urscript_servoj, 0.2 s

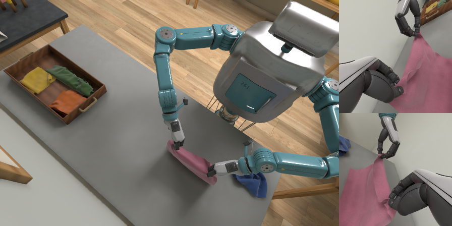R joints 96 48 -98 93 100 -37 -15, 562 -150 1010, 9 13 -99, 58 80 16, 0, tips 15 43 122, 21 56 124, 4 55 124. L joints 96 34 -100 97 64 -38 34, 565 51 997, 12 -11 -99, -73 67 -17, 0, tips 16 -41 122, 21 -55 124, 4 -55 124. Torso joints 329. Base. Camera 856 -88 1792, -45 -20 -87, -58 80 12
servoj([1.6768, 0.8363, -1.7048, 1.6302, 1.7501, -0.6421, -0.2569]) # right
rq_move(255) # right
set_thumb([0.015, 0.043, 0.122]) # right
set_index([0.021, 0.056, 0.124]) # right
set_middle([0.004, 0.055, 0.124]) # right
servoj([1.6744, 0.5920, -1.7449, 1.6881, 1.1205, -0.6586, 0.5965]) # left
rq_move(255) # left
set_thumb([0.016, -0.041, 0.122]) # left
set_index([0.021, -0.055, 0.124]) # left
set_middle([0.004, -0.055, 0.124]) # left
set_torso([0.329])
set_base([0.000, 0.000, 0.0000])

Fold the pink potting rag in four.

servoj([1.6293, 0.8067, -1.6876, 1.5624, 1.7668, -0.6021, -0.3091]) # right
set_thumb([0.017, 0.051, 0.119]) # right
set_index([0.021, 0.050, 0.122]) # right
set_middle([0.004, 0.054, 0.123]) # right
servoj([1.6581, 0.5704, -1.7766, 1.6043, 1.1524, -0.5704, 0.5285]) # left
set_thumb([0.017, -0.050, 0.119]) # left
set_index([0.020, -0.047, 0.121]) # left
set_middle([0.004, -0.053, 0.123]) # left
set_torso([0.328])
set_base([0.000, 0.000, -0.0001])
